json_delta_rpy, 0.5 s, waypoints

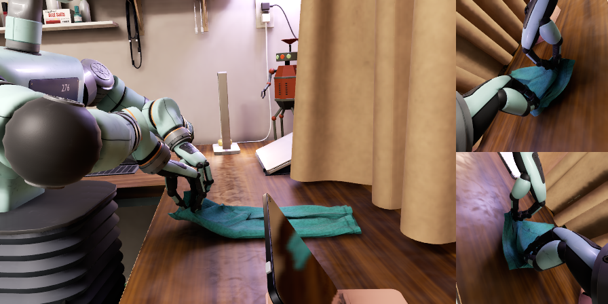R 405 -41 808, 4 3 -100, 84 55 5, 0, tips 15 37 102, 18 48 105, 3 47 104. L 409 57 809, 5 -2 -100, -86 51 -5, 0, tips 13 -41 102, 18 -47 105, 3 -43 104. Base. Camera 579 -753 1074, -11 97 -21, 99 10 -6

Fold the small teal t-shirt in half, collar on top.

{"right": {"position": {"x": 5.5, "y": -4.4, "z": 30.0}, "thumb": {"thumb_x": 2.6, "thumb_y": 24.1, "thumb_z": -14.2}, "index": {"index_x": -2.2, "index_y": -20.9, "index_z": -10.3}, "middle": {"middle_x": 1.1, "middle_y": -10.0, "middle_z": -5.1}}, "left": {"position": {"x": 4.4, "y": 5.5, "z": 30.0}, "thumb": {"thumb_x": 3.5, "thumb_y": -24.0, "thumb_z": -15.0}, "index": {"index_x": -1.4, "index_y": 20.9, "index_z": -11.0}, "middle": {"middle_x": 1.7, "middle_y": 6.8, "middle_z": -4.5}}, "base": {"forward": -0.1, "left": 0.4, "turn_left": 0.1}}
